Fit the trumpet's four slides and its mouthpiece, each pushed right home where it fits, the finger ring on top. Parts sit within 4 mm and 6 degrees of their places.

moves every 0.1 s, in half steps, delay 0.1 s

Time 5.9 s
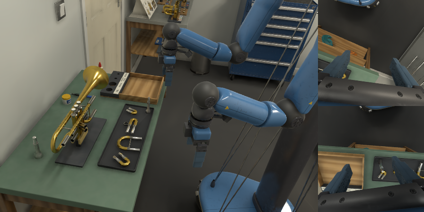C535 R519664536500600500510500400094e596627541 L539664415500600500510500400094e613629432

hold
B501499499
B505497496
B511494491
B516491487
B521488483
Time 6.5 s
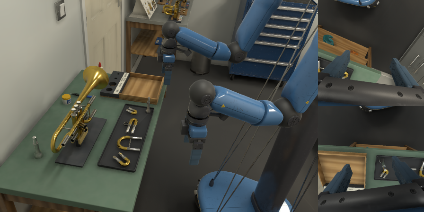C535 R518663539500600500508500400094e594627543 L535663418500600500508500400094e610629433

B525486479
B529484476
B531482474
B533481473
B534480471
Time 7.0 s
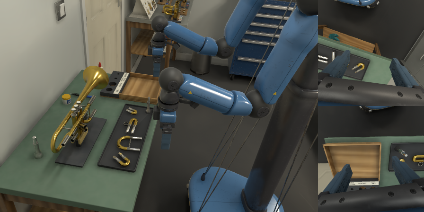C535 R506664558500600500499500400094e584627554 L513664436500600500499500400094e591629443

B535479470
B535479470
B535480472
B533481473
B530483475
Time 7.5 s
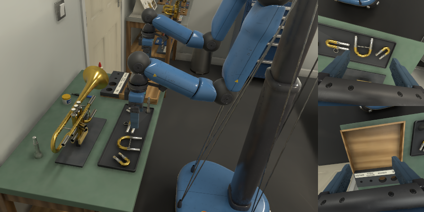C535 R494664583500600500488500401094e571627570 L487664461501600500488500401094e566629460

B527485477
B524487480
B519489484
B514492488
B509495492
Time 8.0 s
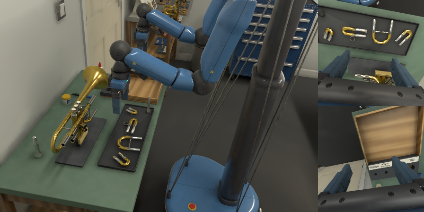C535 R487664601500600500481500402094e563627583 L471664480501600500480500402094e548629473

B504498496
hold
hold
hold
hold
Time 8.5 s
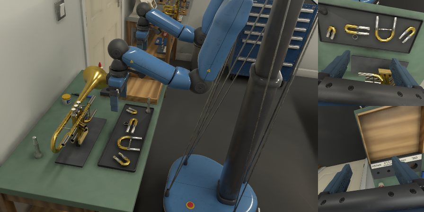C535 R487664603500600500480500402094e562627585 L470664482500600500479500402094e546629476

hold
hold
R500508500e500508500 L500508500e500508500
R501522498e500524500 L501522498e500524500
R503536499e500538500 L503536499e500538500
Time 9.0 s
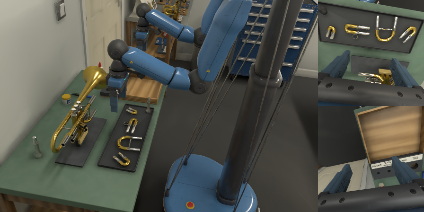C535 R487665603500600500480500402094e562628585 L470665482500600500479500402094e546629476

R500540500e500542500 L500542500e500542500
R499536502e500538500 L499536502e500538500
R500522500e500524500 L500520500e500524500
R500506500 L500506500
hold
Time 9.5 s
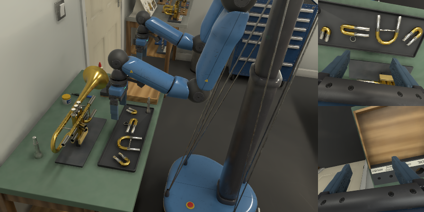C535 R487674603500600500480500402094e562637585 L470674482500600500479500402094e546639476

hold
hold
hold
L502520529501506504460
L508538560501512509460
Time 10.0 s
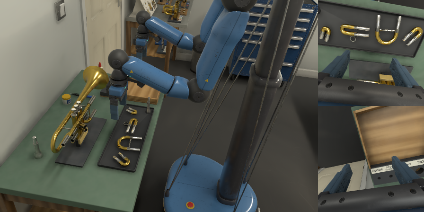C535 R487674603500600500480500402094e562637585 L470674483500600500479500402094e546639476

L516546580502518507460
L522544591502520505500
L527542597502522501466
L529540596501522498500
L531540590501522498500
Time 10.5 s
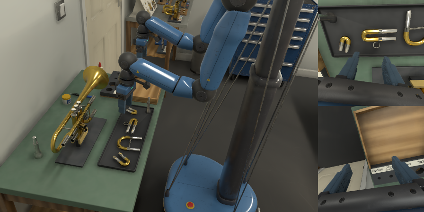C535 R487674603500600500480500402094e562637585 L475686506496600501462499408050e551639478

L531538579501520498500
L526538556501514498500
L521538535501510498500
L514524516
L505506504502502501500
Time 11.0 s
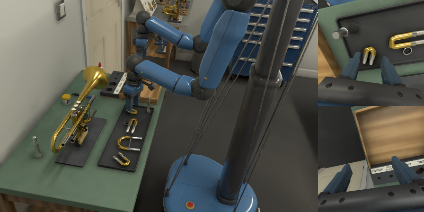C535 R487674603500600500480500402094e562637585 L482697522498600501449500414049e552639481

hold
hold
L503508499500502500500
L507516498500504500500
L507524498
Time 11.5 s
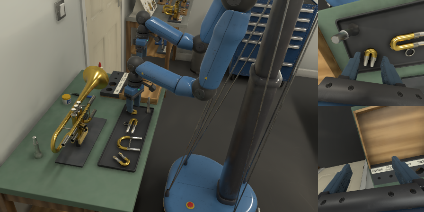C535 R487674603500600500480500402094e562637585 L482698522498600501448500415049e552639481

L503530499
L501528498
L500520500
L500512500
hold
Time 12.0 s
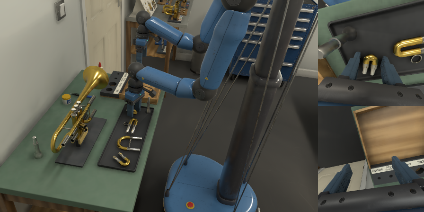C535 R487674603500600500480500402094e562637585 L483705522498600501447500415049e553640481

hold
L500500500500500500460
L500502500500500500460
L500502500500500500460
L500502500500500500460
L500502500500500500466
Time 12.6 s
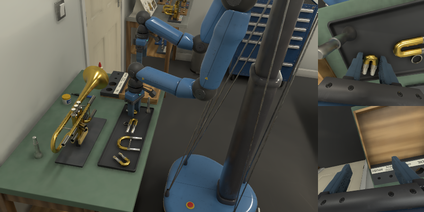C535 R487674603500600500480500402094e562637585 L483705522498600501447500415034e553640481

hold
L498486493497500503500
L492460482488500509500
L479446463477500517500
L469452440463498525500
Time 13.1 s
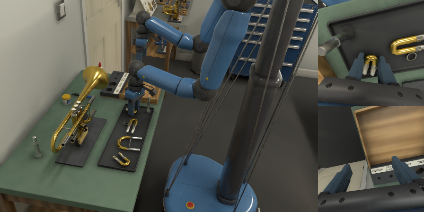C535 R487674603500600500480500402094e562637585 L482701520495600498447495415033e554640480

L462464422455498530500
L459470415452496534500
L460476411452496534500
L463480410452498534500
L465480409450500533500
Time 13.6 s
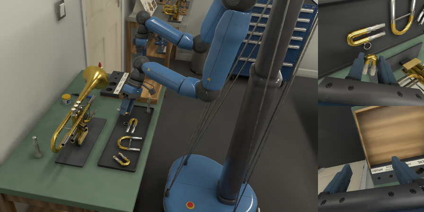C535 R487674603500600500480500402094e562637585 L472691500470586459457450425033e556640479

L465478409450500533500
L468478407450500533500
L470478408450500533500
L470476408448500532500
L468472407448502532500
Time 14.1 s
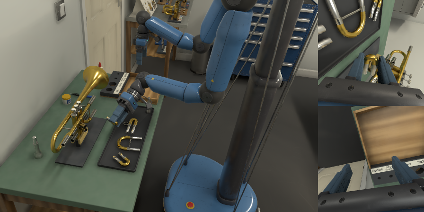C535 R487674603500600500480500402094e562637585 L464685474450547427478412459033e560640477

L466474413452504527500
L464476423460506524500
L460484441471506515500
L456492463485504507500
L464498481
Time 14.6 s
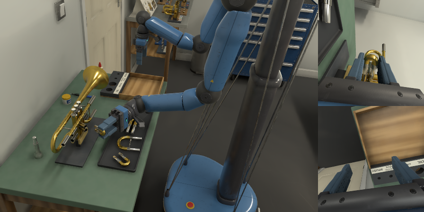C535 R487674603500600500480500402094e562637585 L454679453442502419499400498033e555640477

L483500494
hold
hold
hold
hold
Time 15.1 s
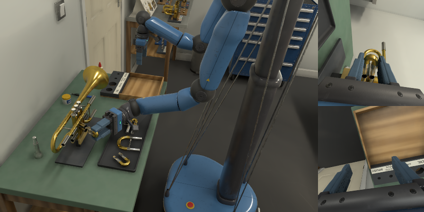C535 R487674603500600500480500402094e562637585 L449679450441500419500400500033e551639478

L496498501500498500500
L490498505
L487498506
L489498507
L488498509
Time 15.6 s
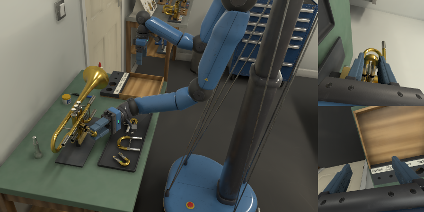C535 R487674603500600500480500402094e562637585 L448678451442500419500400500033e549639479

L488500510
hold
hold
hold
hold
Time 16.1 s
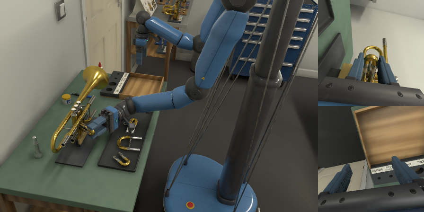C535 R487674603500600500480500402094e562637585 L445678453442500419500400500033e546638480

hold
hold
L502498501
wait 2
L494498506
L485498512
L484498514
L490500511
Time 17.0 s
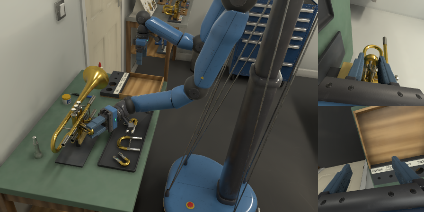C535 R487674603500600500480500402094e562637585 L444678454442500419500400500033e544638481

hold
hold
L499498502500500500513
hold
hold
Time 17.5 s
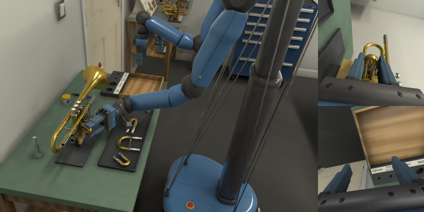C535 R487674603500600500480500402094e562637585 L443678455442500418500400500033e542637481

hold
hold
hold
L506502502
L524502522502500501500
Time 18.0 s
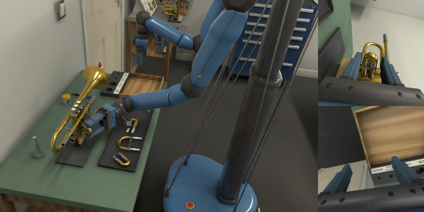C535 R487674603500600500480500402094e562637585 L442678455442500418500400500046e542637481

L543502541506496500500
L544508542523484502500
L539516533540472502500
L531520531547466500500
L528524529548466496500
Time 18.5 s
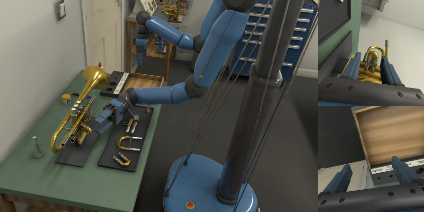C535 R487674603500600500480500402094e562637585 L452680463451513414502401484046e545638483

L528524529550466497500
L527522531550466497500
L528520534549466494500
L529520538549466494500
L529520538549466494500
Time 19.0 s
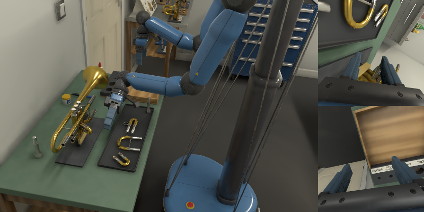C535 R487674603500600500480500402094e562637585 L459687472480554418512419443046e541637486

L528520540547468494500
L527518542548468492500
L529514543550466492500
L531512543550466492500
L530512545548468492500
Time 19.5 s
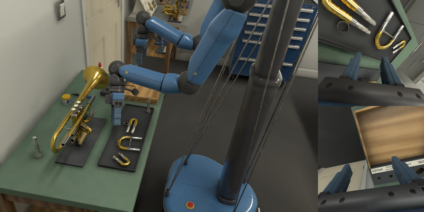C535 R487674603500600500480500402094e562637585 L467692484505586449530450419046e538636484

L530510545548468490500
L532508546549468488500
L534506546547466487500
L537504545546466485500
L537500543547468483500
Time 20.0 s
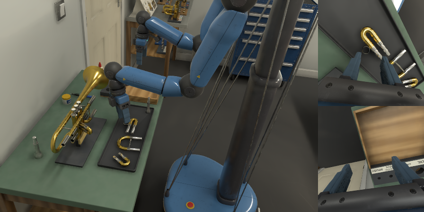C535 R487674603500600500480500402094e562637585 L475694497522597496554484417046e540637480

L540496542545468480500
L541492540544468478500
L541492538544470473500
L542490537543470471500
L543488535541472470500
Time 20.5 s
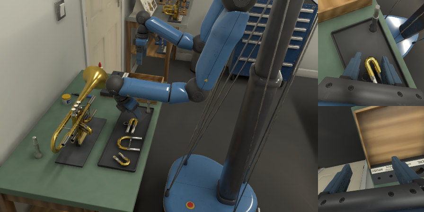C535 R487674603500600500480500402094e562637585 L486693508534583544576503435046e546639476

L540488530538474471500
L533488527535476474500
L528494527526482480500
L522502527518488485500
L515504518509494493500
